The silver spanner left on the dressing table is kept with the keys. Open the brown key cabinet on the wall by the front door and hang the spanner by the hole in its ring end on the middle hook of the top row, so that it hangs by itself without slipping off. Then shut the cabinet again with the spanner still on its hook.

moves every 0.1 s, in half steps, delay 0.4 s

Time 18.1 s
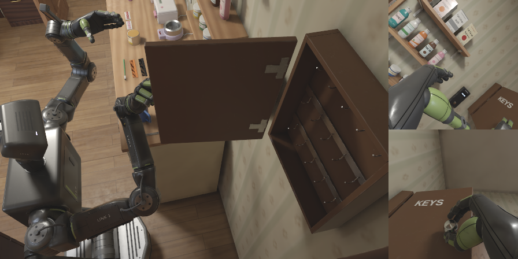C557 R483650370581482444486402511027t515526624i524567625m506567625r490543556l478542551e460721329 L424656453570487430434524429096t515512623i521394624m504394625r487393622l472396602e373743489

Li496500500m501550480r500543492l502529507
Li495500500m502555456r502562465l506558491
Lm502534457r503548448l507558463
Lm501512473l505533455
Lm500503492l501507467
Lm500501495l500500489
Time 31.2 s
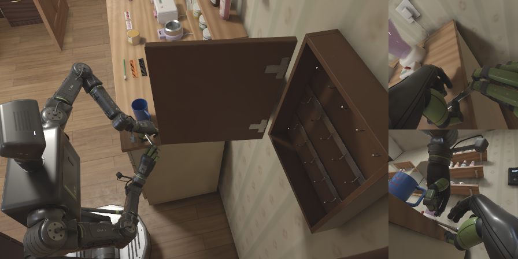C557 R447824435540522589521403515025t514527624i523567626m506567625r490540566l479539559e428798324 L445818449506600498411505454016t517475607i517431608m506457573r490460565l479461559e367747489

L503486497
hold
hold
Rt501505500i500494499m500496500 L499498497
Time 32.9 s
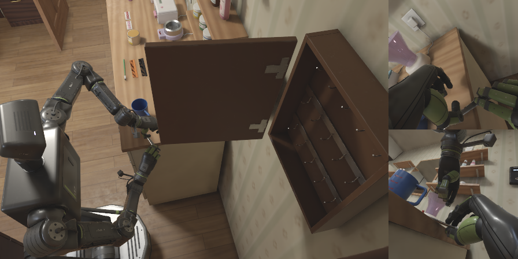C557 R448824437540522589521403515003t515536624i524553626m506555626r490540566l479539559e426799326 L449811449506600498411504454016t517475607i517431608m506457574r490460566l479461560e369746489

Rt502520492i497488496m499490495r500500497
Ri497488495r500500497l501501498
Rl501501498
Ri498487494r500500497l500500498
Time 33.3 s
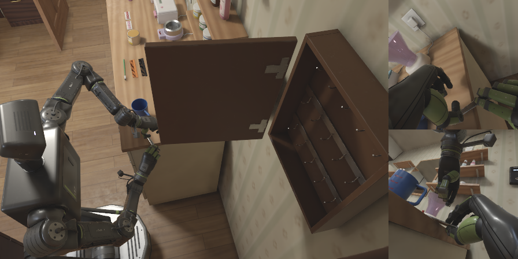C557 R448824437540522589521403515000t516539623i524553625m506554625r490540563l479539557e426799326 L449811449506600498411504454016t517475607i517431608m506457574r490460566l479461560e369746489

Rl500500498
E499498
Rt501520492r500501497l500501498 E489482
E470452
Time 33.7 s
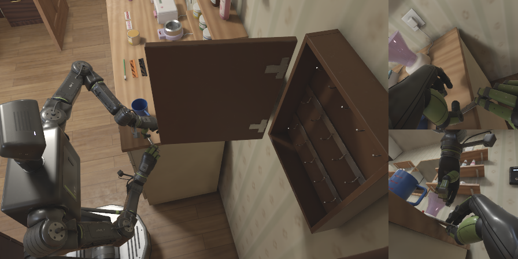C557 R448824437540522589521403515000t516539624i523553626m505553625r490540561l479540555e426799326 L449811449506600498411504454016t517475607i517431608m506457574r490460566l479461560e369746489

E449418
Rr499501499l500501499 E432392
E425381
E430388
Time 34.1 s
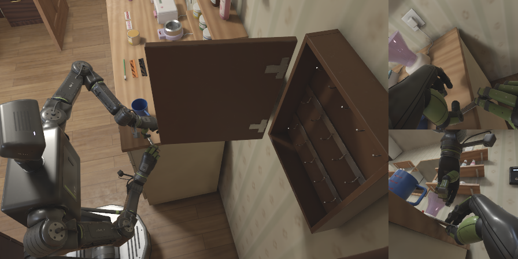C557 R448824437540522589521403515000t516539624i524553625m505553625r490541558l479540553e426799326 L449811449506600498411504454016t517475607i517431608m506457574r490460566l479461560e369746489

Rr500502499 E445413
E467448
hold
hold
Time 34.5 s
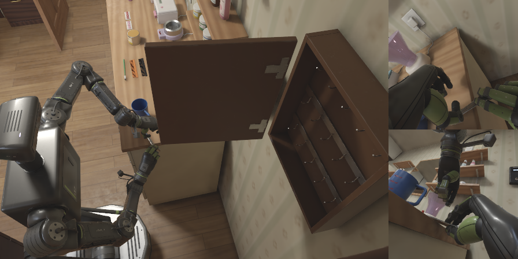C557 R448824437540522589521403515000t516539624i524553625m505553625r490542556l478542551e426799326 L449811449506600498411504454016t517475607i517431608m506457574r490460566l479461560e369746489

hold
hold
hold
hold
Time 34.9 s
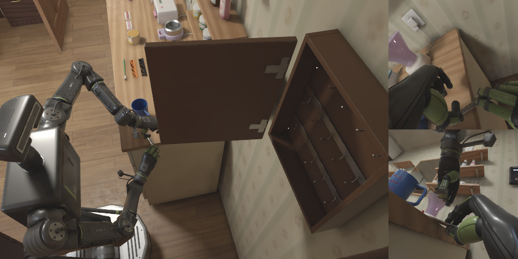C557 R448824437540522589521403515000t516539624i524553625m505553625r490543556l478542551e426799326 L449811449506600498411504454016t517475607i517431608m506457574r490460566l479461560e369746489

R504494488e500504488 L518466506
R507490474e507504472 L536434515
R515482460502500498500e517502456 L544420519
R517474450504500498500e523500449 L542424517e516474502
R517460440510506500500 L536430515
R514446432520512500500 L530438513
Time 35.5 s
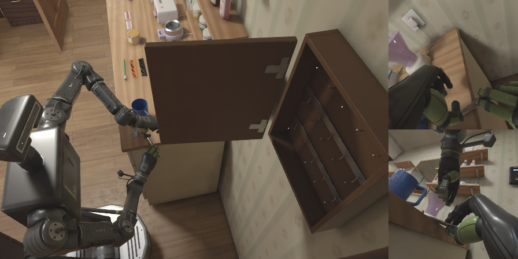C557 R448824436540522589521403515000t516538624i524553625m505553625r490543556l478542551e426799325 L450809450506600498411504454016t517475607i517431608m506457574r490460566l479461560e369745489

R510436428526516497500 L522456509
R508430426530518497500 L516468508
R508430426532520499500 L506482504
R510430428534520499500 L502492500
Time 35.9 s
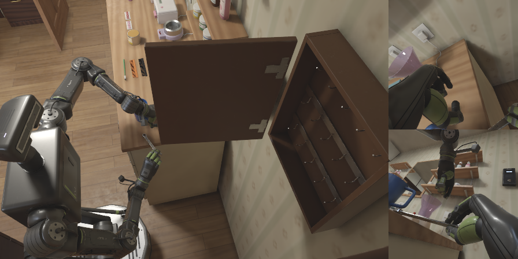C557 R452818426542519589521403511000t515539624i524552625m506554625r490543556l478542551e430800313 L460793454506600498411504454016t517475607i517431608m506457574r490460566l479461560e373740489

R510430428534520497500
R512430430534518497500
R514430430534518499500
R516430430536516499500
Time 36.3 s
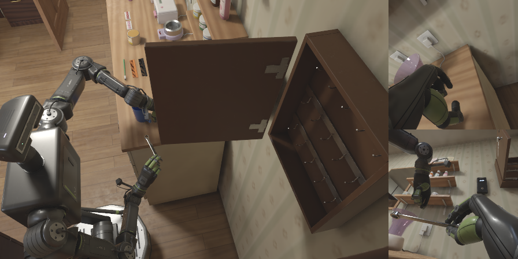C557 R455804410553501585520403489000t515539624i524552625m506554625r490543556l478542551e429801302 L463786456506600498411504454016t517475607i517431608m506457574r490460566l479461560e374738489

R516432432536516497500
R518432434536516497500
R520430434536514497500
R523430435536512499500
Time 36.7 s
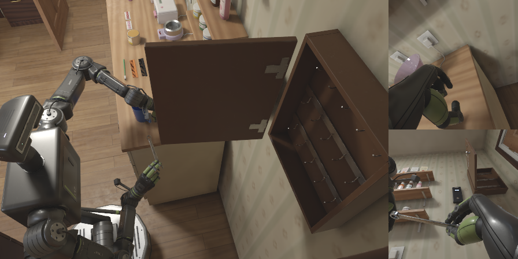C557 R459788395564482574516408463000t515539624i524552625m506554625r490543556l478542551e427802295 L463786456506600498411504454016t517475607i517431608m506457574r490460566l479461560e375738489

R525430435536510499500
R527430435538510499500
R529428435538508501500t504520492m500489494
R531426435538506501500
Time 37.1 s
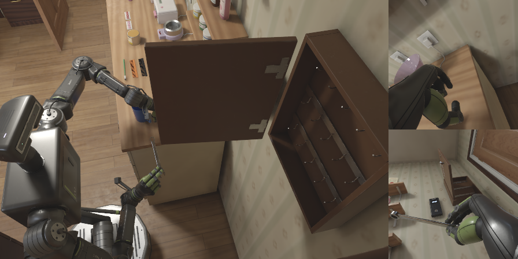C557 R463773380572463559510421439000t515539624i524552625m506554625r490543556l478542551e427801292 L463786456506600498411504454016t517475607i517431608m506457574r490460566l479461560e375738489

R533428437536504501500
R535428439538502503500
R537428441538498505500
R539428443538496507500
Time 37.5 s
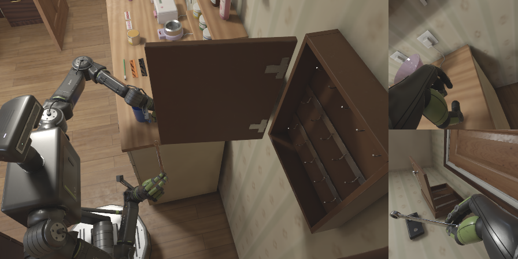C557 R469758366575450542505440420000t515539624i524552625m506554625r490543556l478542551e429800291 L463786456506600498411504454016t517475607i517431608m506457574r490460566l479461560e375738489

R541428445536492507500
R541430447534490509500
R541432451534488511500
R541434453532484511500
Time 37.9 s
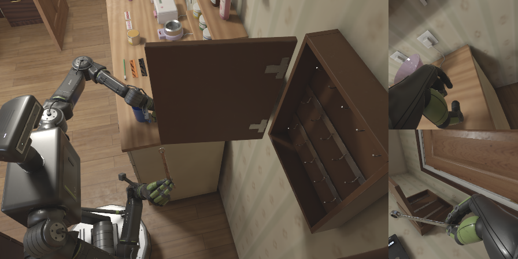C557 R477743352577442527506464407000t515539624i524552625m507554625r490543556l478542551e432798291 L463786456506600498411504454016t517475607i517431608m506457574r490460566l479461560e375738489

R541436459530482511500e528476511
R541438461528482513500e532472513
R541440463528480515500e532472517
R541440467526478515500e530470517
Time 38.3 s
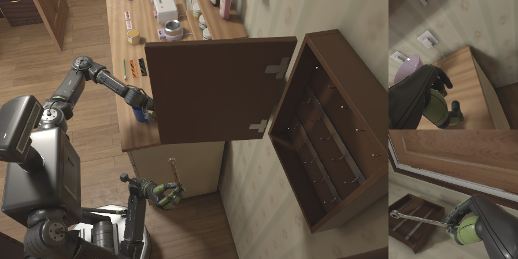C557 R487728341579442517514490402000t515539624i524552625m507554625r490543556l478542551e437794293 L463786456506600498411504454016t517475607i517431608m506457574r490460566l479461560e375738489

R541440471526476515500e527472525
R541442473524476515500e527472531
R543444473522476515500e531466529
R545444477522474515500e534456521
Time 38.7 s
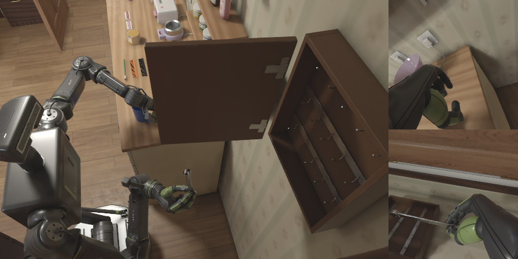C557 R498713332583446517530516406000t515539624i524552625m507554625r490543556l478542551e445787297 L463786456506600498411504454016t517475607i517431608m506457574r490460566l479461560e374738489

R546442479522472515500e536448517
R546440481520472516500e534444519
R548438485518472514500e534440515
R548436489516470514500t504520492i496488495e532434511
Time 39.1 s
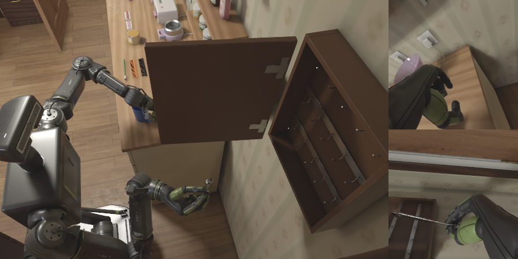C557 R506703328585452522541533415000t515539624i524552625m507554625r490543556l478542551e449782302 L463786456506600498411504454016t517475607i517431608m506457574r490460566l479461560e374738489

R550432491514468512500e530430507
R552426495514466510500e528426505
R556422501512464506500e526420491
R556416505508464502500e522416485
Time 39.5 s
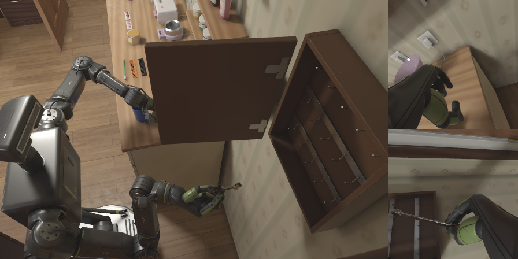C557 R516690325584456533553550432000t516539624i524552625m507554625r490543556l478542551e457770305 L463786456506600498411504454016t517475607i517431608m506457574r490460566l479461560e374738489

R554410507504464496500e516418482
R550410513502466492500e510418486
R546406517500468488500e508414494
R540406519498468486500e500408500
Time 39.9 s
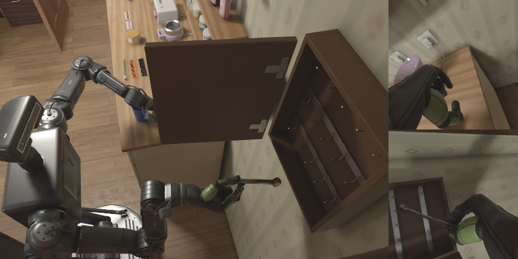C557 R528675326576458549564560452000t516539624i523553626m507553625r490543556l478542551e463754306 L463786456506600498411504454016t517475607i517431608m506457574r490460566l479461560e374738489

R532418519498472486500e494418502
R524428517498478486500
R518444514496484488500
R512464510496490492500
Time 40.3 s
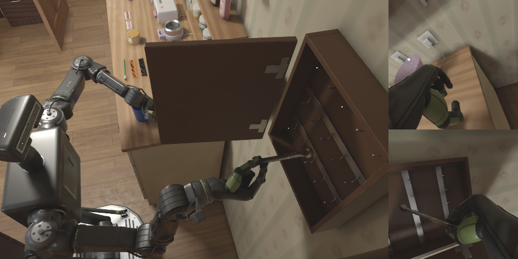C557 R538655330559453566577557472000t517539624i523553626m507553625r490543556l478542551e466735304 L463786456506600498411504454016t517475607i517431608m506457574r490460566l479461560e374738489

R506482504498496496500
R502494500
R498500498500500500500
R498500498
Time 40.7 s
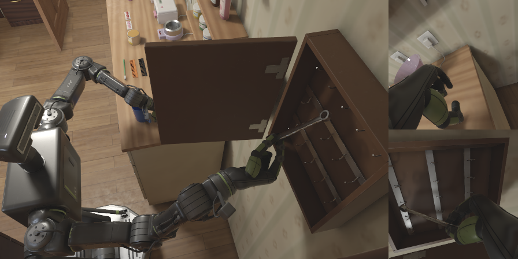C557 R544640334541449576586549486000t517539624i523553626m507553625r490543556l478542551e464718304 L463786456506600498411504454016t517475607i517431608m506457574r490460566l479461560e374738489

R500498496
R510494496500500496500
R518494496502500494500
R520496496
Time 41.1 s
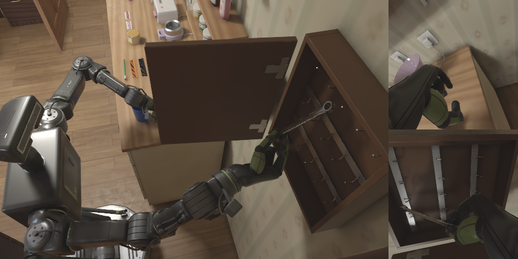C557 R545637335538449577587547487000t517539624i523553626m507553625r490543556l478542551e463715304 L463786456506600498411504454016t517475607i517431608m506457574r490460566l479461560e374738489

R518498496t502519492m499491495
R512500498500502498500
R510504500
R508506500
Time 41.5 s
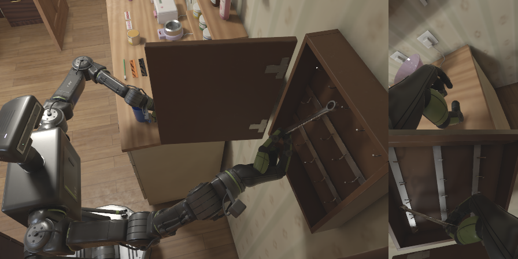C557 R548637335537448577588545488000t517539624i523553626m507553625r490543556l478542551e463712305 L463786456506600498411504454016t517475607i517431608m506457574r490460566l479461560e374738489

R508506500
R506508500
R506508500
R506508500
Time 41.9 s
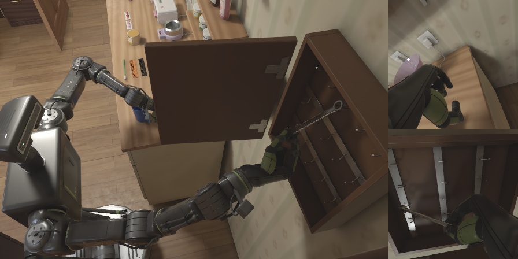C557 R551637335537448577589544487000t516539624i523553626m507553625r490543556l478542551e462711305 L463786456506600498411504454016t517475607i517431608m506457574r490460566l479461560e374738489

R504506498
R500504498
R500502498
hold
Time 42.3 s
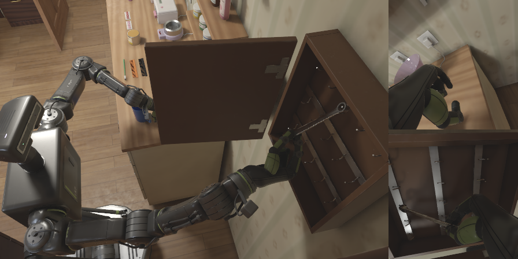C557 R554640336537448577589544487000t516539624i523553626m507553625r490543556l478542551e462711305 L463786456506600498411504454016t517475607i517431608m506457574r490460566l479461560e374738489

hold
R496500498
hold
Rt501515495i498490496m499494497
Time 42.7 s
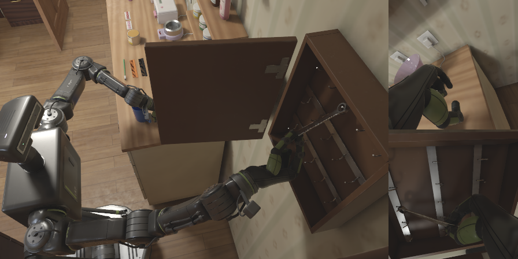C557 R554640336537448577589544487000t516539624i523553625m507553625r490543556l478542551e462711306 L463786456506600498411504454016t517475607i517431608m506457574r490460566l479461560e374738489

Rt500505499i499497499m499498499
Rt500499500i500501500m500501500
Rt500497500i500503500m500503500
Rt500495500i500505500m501505500
Rt499490500i500512501m500511500r500498504l500499501
R496498496t499494500i500509500m499508500r500499503l501498505
Ri500505499r500498507l500499504
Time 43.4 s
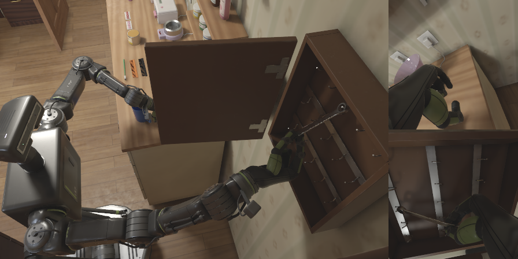C557 R555641336537448577589544487003t517536624i524555626m507555625r490543556l478542551e462712306 L463786456506600498411504454016t517475607i517431608m506457574r490460566l479461560e374738489

Rr500499504l500499503
Rr500500504l500500502
Rr500500502
Rr500500502l501500502
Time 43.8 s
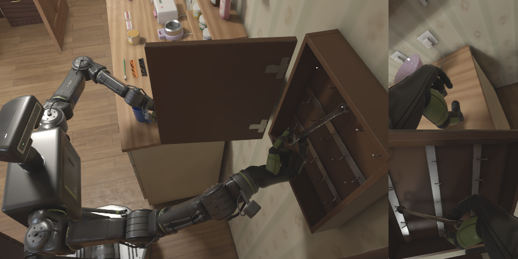C557 R554641336537448577589544487020t516529624i524564626m507564625r490542559l478540554e462712306 L463786456506600498411504454016t517475607i517431608m506457574r490460566l479461560e374738489

Rr500500502
Rr500500502l500500502
R496498496r500499501
R496498490r500499501l500500501
R496500484
R493500476
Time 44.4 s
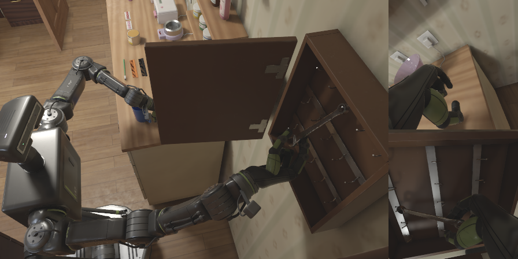C557 R554641336537448577589544487020t516529624i524565625m507564625r490541565l479540558e462712306 L463786456506600498411504454016t517475607i517431608m506457574r490460566l479461560e374738489

R493502470l501499501
R487504464
R477512465
R459524467
R447536473
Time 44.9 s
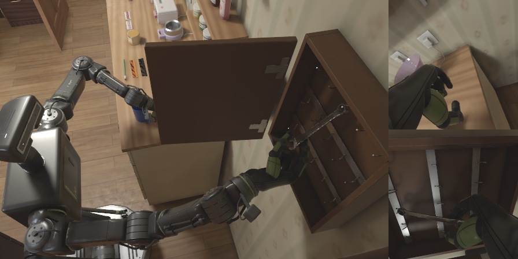C557 R554641334537448577589544487020t516529624i524565625m507564625r490540566l478540559e463712304 L463786456506600498411504454016t517475607i517431608m506457574r490460566l479461560e374738489

R444536479
R450530483
R460522487
R472516491
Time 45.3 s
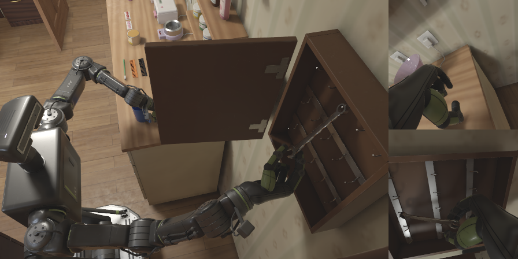C557 R550644327538448577589544487020t516529624i524565625m507564625r490540566l479539560e464720301 L463786456506600498411504454016t517475607i517431608m506457574r490460566l479461560e374738489

hold
R494502498
hold
R498498498
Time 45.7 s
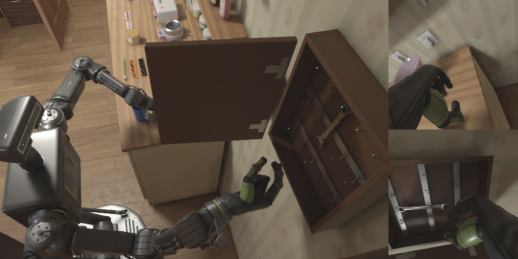C557 R540651324538448577589544487020t516529624i524565625m507564625r490540566l479539560e466734298 L463786456506600498411504454016t517475607i517431608m506457574r490460566l479461560e374738489

R496500498
R488508500498506498500
R480522506492514496500e498534494
R472536513486524494500
